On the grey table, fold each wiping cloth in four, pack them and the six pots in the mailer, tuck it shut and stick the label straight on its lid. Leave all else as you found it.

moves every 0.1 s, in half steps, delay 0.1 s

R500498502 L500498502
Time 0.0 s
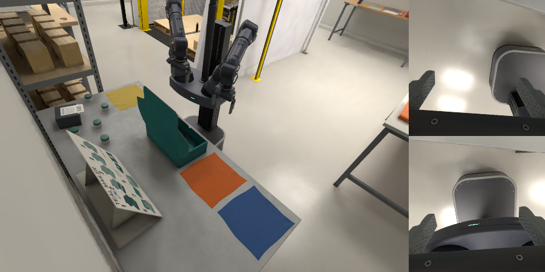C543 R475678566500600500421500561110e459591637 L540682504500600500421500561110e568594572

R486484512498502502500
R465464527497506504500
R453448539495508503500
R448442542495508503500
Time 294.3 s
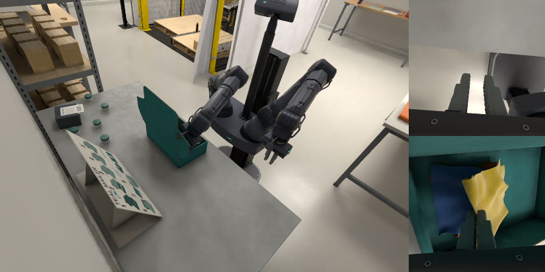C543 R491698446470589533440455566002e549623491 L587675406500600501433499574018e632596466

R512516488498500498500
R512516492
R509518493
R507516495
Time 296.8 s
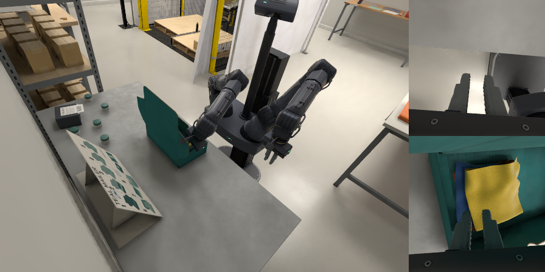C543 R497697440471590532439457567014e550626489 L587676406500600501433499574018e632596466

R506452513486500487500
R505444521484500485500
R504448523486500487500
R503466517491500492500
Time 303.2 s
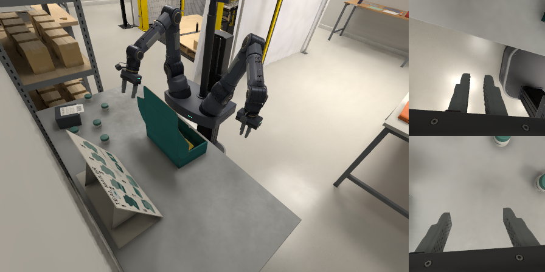C543 R406678509479593469417500556063e460590587 L564675444500600500421500561018e567594520

R451514431493490505500
R449516432493490505500
R450516433491490505500e468524436
R451516431491492503500
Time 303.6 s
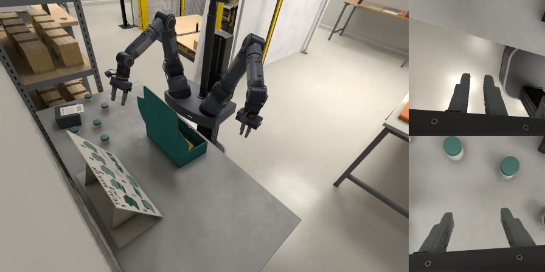C543 R395682494479591464413500550063e453593572 L564675444500600500421500561018e567594520

R457514430493492503500
R462514427
R469516420498496502500
R478516415
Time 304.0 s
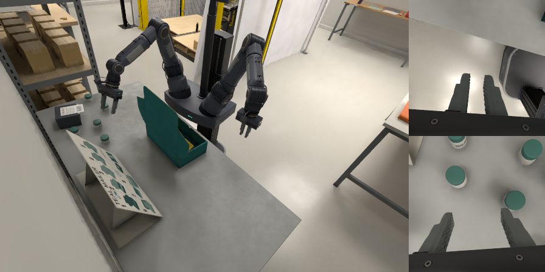C543 R387685479479589460411500546063e446600559 L564675444500600500421500561018e567594520

R482516414500498500500
R483516418498498500500
R483520422498496502500
R479522430
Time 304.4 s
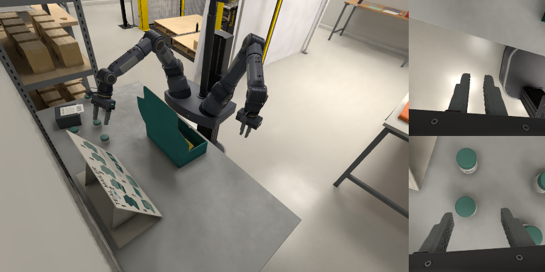C543 R383689461480589460411500545063e442611544 L564675444500600500421500561018e567594520

R480524436
R477524445
R476526447
R478530452
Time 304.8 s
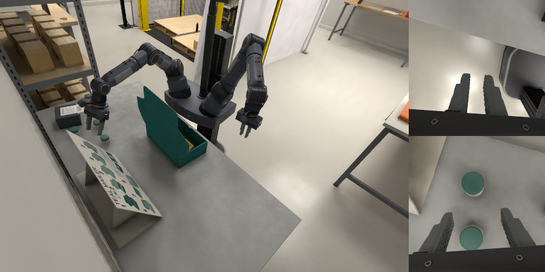C543 R378695447480589460410500544063e437624534 L564675444500600500421500561018e567594520

R481530458
R488518476
R495504493
hold
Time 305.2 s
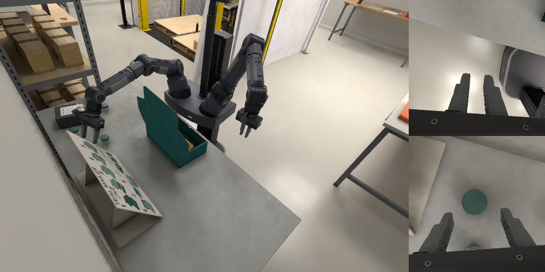C543 R375700440480589459410500544063e431637528 L564676444500600500421500561018e567594520

hold
hold
hold
R497512495
R492528487
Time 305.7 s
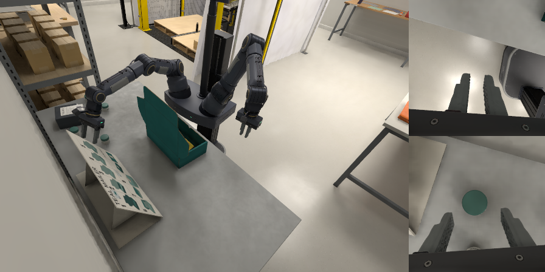C543 R375700439480589459410500544063e431637528 L564675444500600500421500561018e567594520

R491538480
R491534480
R493532483
R492530485
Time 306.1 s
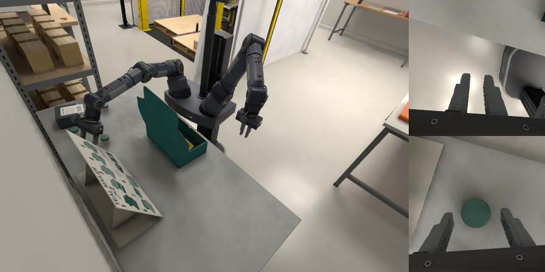C543 R373707435480589459410500544063e428646525 L564675444500600500421500561018e567594520

R495520491
hold
hold
hold
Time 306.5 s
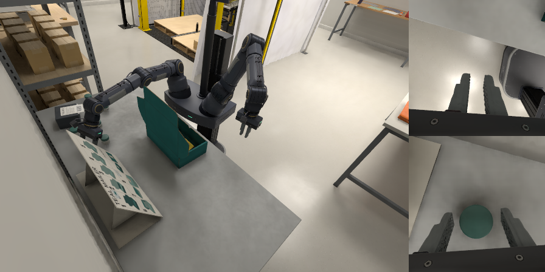C543 R372711433480589459410500544063e426654524 L564675444500600500421500561018e567594520

hold
hold
R500498502500500500497
hold
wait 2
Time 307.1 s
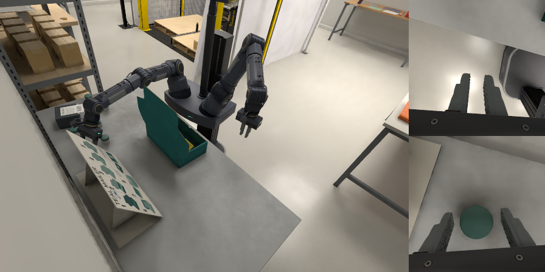C543 R372711433480589459410500544063e426655524 L564675444500600500421500561018e567594520

R501498504500500500497
hold
R499498504500500500497
hold
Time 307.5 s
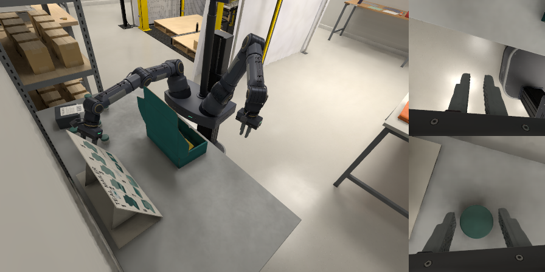C543 R372711433480589459410500544053e426655524 L564675444500600500421500561018e567594520

R499500504500500500497
R502498502
R502498502500500500497
hold
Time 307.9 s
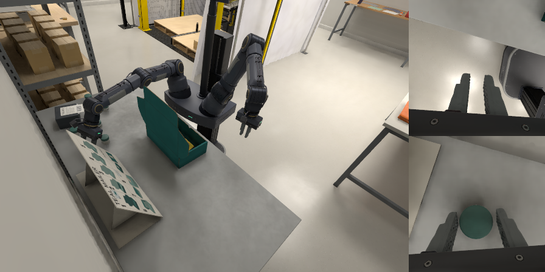C543 R372711433480589459410500544047e426655524 L564675444500600500421500561018e567594520

R499498504498500500497
hold
R501498504500500500497
hold
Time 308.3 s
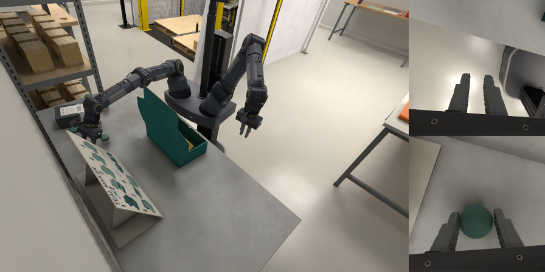C543 R372711433480589459410500544042e426654524 L564675444500600500421500561018e567594520

R499498504500500500497
hold
R500498502500500500497
R502498502500500500497
R501500504500500500497
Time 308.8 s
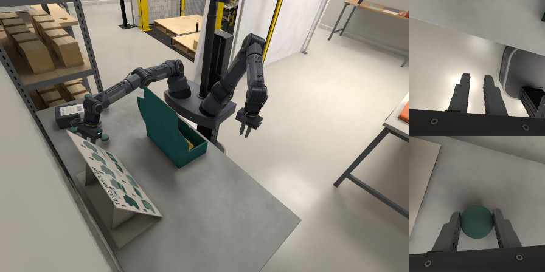C543 R372711433480589459410500544041e425655524 L564675444500600500421500561018e567594520

hold
hold
R503474509
R504450513
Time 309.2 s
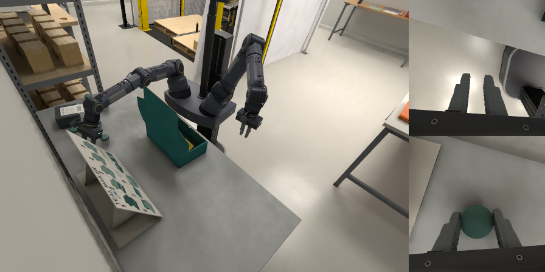C543 R372711433480589459410500544041e426655524 L564675444500600500421500561018e567594520

R507436521
R511446530
R512448547500502500500e535414522
R514452563e541404533
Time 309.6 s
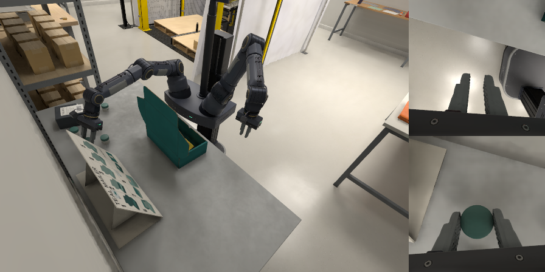C543 R374699438480589459410500544041e429643526 L564675444500600500421500561018e567594520

R517454582500504500500
R522460595
R528468598500504498500
R534474597500504500500
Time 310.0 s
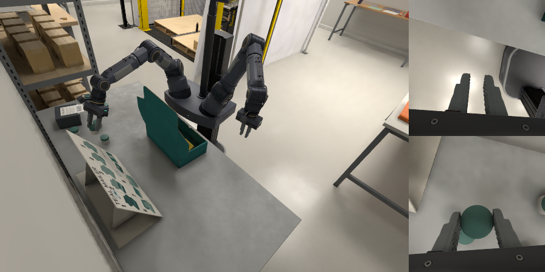C543 R378690455479589459411500546041e437621536 L564676444500600500421500561018e567594520

R540480590502506500500
R544482589502508500500
R546484589500510498500e546448563
R548486587500510498500
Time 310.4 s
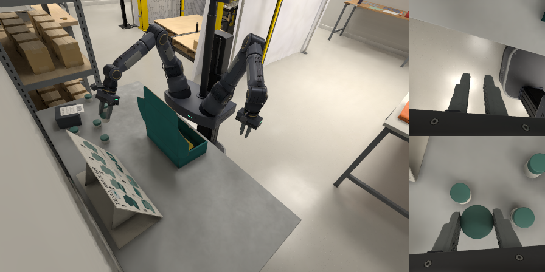C543 R387686473477589460413500550041e446605551 L564675444500600500421500561018e567594520

R550486586502508500500
R550488586502508500500
R551492584502508500500
R552494578502510500500
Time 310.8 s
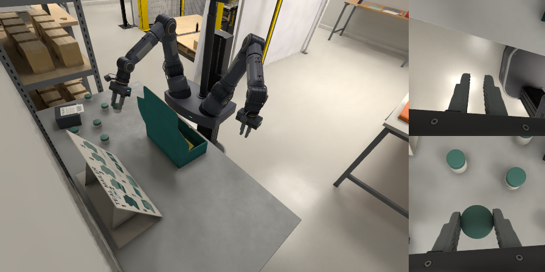C543 R397684491475589462417500555041e455596566 L564675444500600500421500561018e567594520

R557494569500510500500
R565496560500508500500e554486554
R584498545502508500500
R599498529502508498500
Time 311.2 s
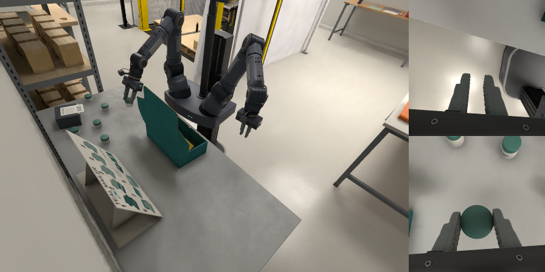C543 R410683505473589463420500560041e464591579 L564675444500600500421500561018e567594520

R594498506500508500500
R586500484500510500500
R576500458500512500500
R569500441500512500500
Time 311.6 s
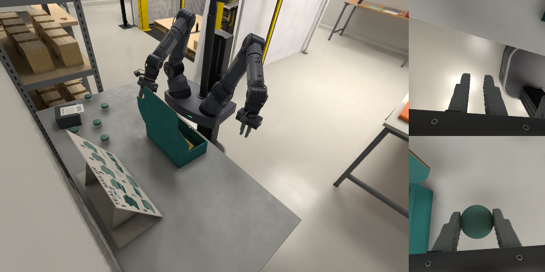C543 R430683504470589465424500565041e480592584 L564675444500600500421500561018e567594520

R567500430500510500500
R567502426500510498500
R561504427500510498500e535532447
R554506432500510500500e529532450
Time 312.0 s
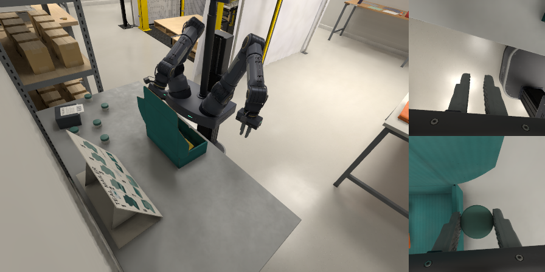C543 R444684489468589469430500571041e494599573 L564676444500600500421500561018e567594520

R545508441498506500500e526530456
R537514447
R526520456
R519524461500500500500
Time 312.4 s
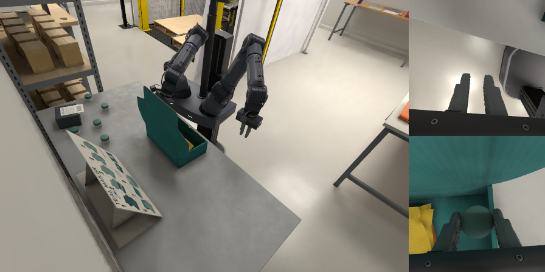C543 R453687477466589470433500574041e499605563 L564675444500600500421500561018e567594520

R512516478
hold
hold
hold
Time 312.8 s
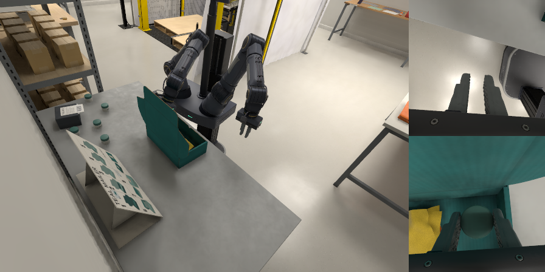C543 R455690472466589470433499574041e501609558 L564675444500600500421500561018e567594520

R494514499498500500500
R487530494
R485538493
R487538496
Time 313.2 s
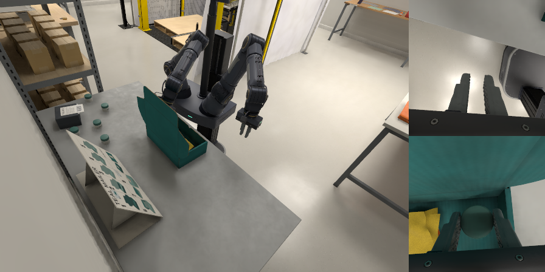C543 R453694471466589470433500574041e500610556 L564675444500600500421500561018e567594520

R489536496
R490534496
R492532497
R494530497
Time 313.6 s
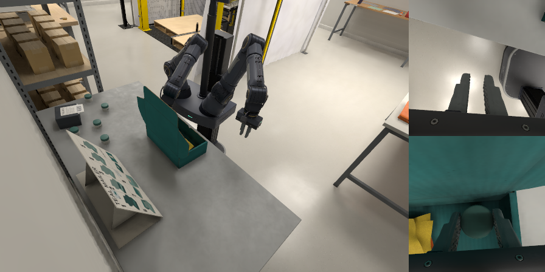C543 R451702470466589470433500574041e499613552 L564675444500600500421500561018e567594520

R496528499
R496524499
R498522502
R500518502
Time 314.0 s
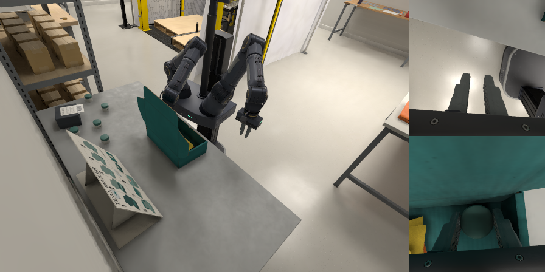C543 R450708469466589470433500574041e499615548 L564675444500600500421500561018e567594520

hold
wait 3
R500500502500500500506
R502500502
hold
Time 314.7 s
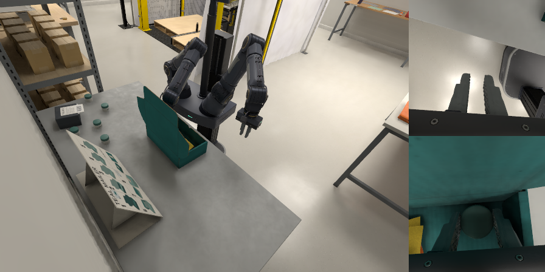C543 R450710469466589470433500574041e499616547 L564675444500600500421500561018e567594520

hold
R500498502
hold
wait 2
R501488504
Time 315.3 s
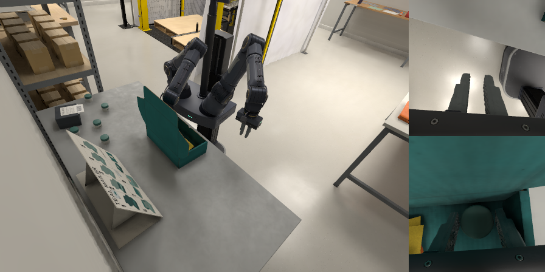C543 R451710469466589470433500574047e499616547 L564675444500600500421500561018e567594520

R503476505
R507466507
R509462510
R512456514
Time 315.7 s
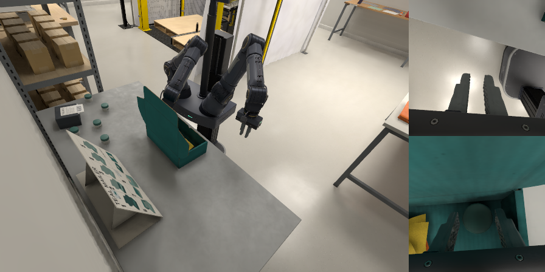C543 R452705470466589469433500574047e499614549 L564675444500600500421500561018e567594520

R517448517
R523440520
R523440520
R516460513
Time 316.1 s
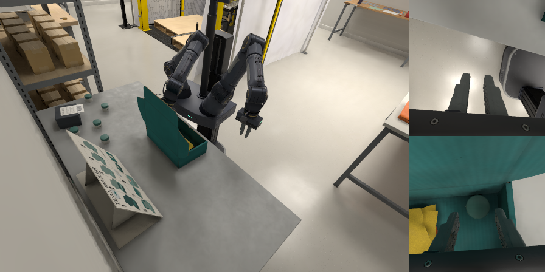C543 R456694473466589469433500574047e500610556 L564675444500600500421500561018e567594520

hold
R500498502
hold
R495496507500500500515e504502503
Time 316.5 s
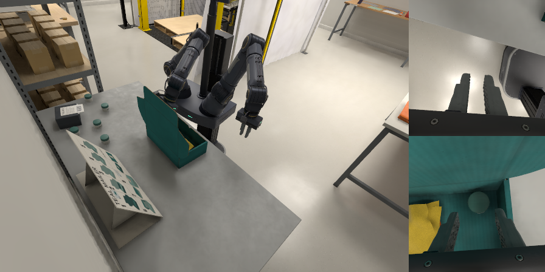C543 R457691474466589470433500574047e501608560 L564676444500600500421500561018e567594520

R478488533500498500500e492484521
R459480560502496498500e475464542
R445480572502494498500e461456548
R441486573502494498500e456460547
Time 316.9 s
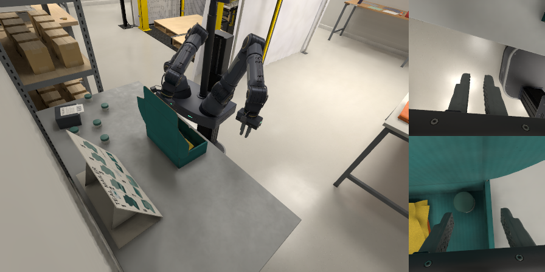C543 R451688482468590470432500573062e499605564 L564675444500600500421500561018e567594520

R435490572502494498500e452464545
R433494572502494498500e448466544
R429496571502494498500e444470541
R432496568502496498500
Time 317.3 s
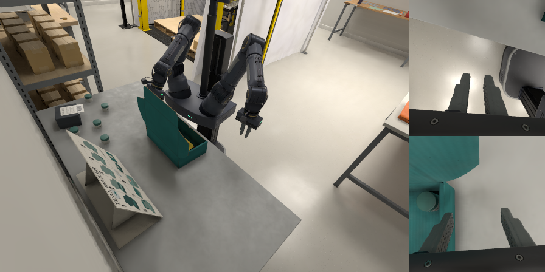C543 R438686496470590469428500569062e488596574 L564675444500600500421500561018e567594520

R432496566502496498500
R435496558502496498500
R432496545502496498500
R424494530
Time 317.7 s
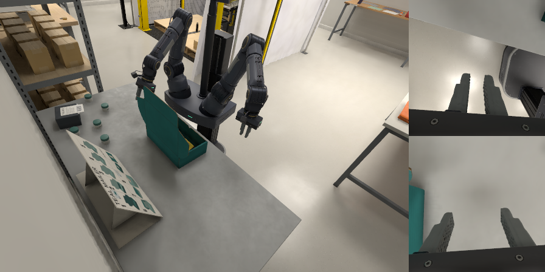C543 R423686509473591470426500567062e476592583 L564675444500600500421500561018e567594520

R417492512502498498500
R407492498
R401492485502498498500
R397492474
